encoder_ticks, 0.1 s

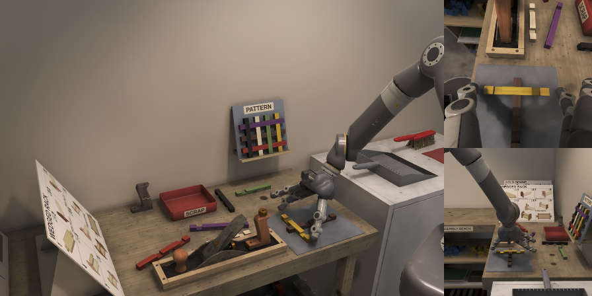R joints 51 46 27 110 16 41 -44, 563 -100 43, 22 53 -82, 93 -37 1, 152, tips 0 -93 176, 30 123 159, 0 90 178, -30 124 158. Torso joints 819. Base. Camera -20 894 793, 62 -67 -41, -73 -68 1
2632,2577,2355,3302,2235,2513,1553,152,0,-93,176,30,123,159,0,90,178,-30,124,158,819,0,0,2048

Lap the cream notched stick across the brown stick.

2633,2562,2357,3305,2232,2527,1556,152,0,-93,176,30,124,158,0,90,178,-30,126,156,819,0,0,2048
